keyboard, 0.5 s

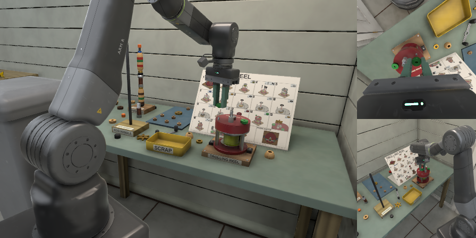R 147 226 816, 0 100 0, -64 0 77, 24. Base. Camera 417, 1 33 94, 100 -2 0

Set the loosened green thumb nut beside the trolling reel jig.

> d22 r5 s50 e28 x24
